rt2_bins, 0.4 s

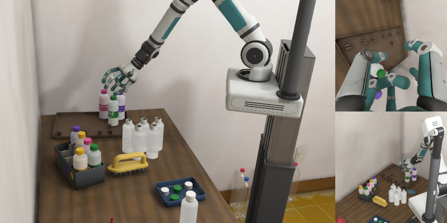R 677 -25 208, 60 28 -75, 63 -74 23, 59, tips 0 -28 147, 55 -17 147, 34 46 146, -16 23 147, 20 6 93. Base. Camera 226 1565 854, 11 -90 -41, -99 -15 6

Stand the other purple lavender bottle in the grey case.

0 129 56 127 131 134 99 159 128 128 128 128 128 128 128 128 128 128 128 128 128 128 128 128 128 128
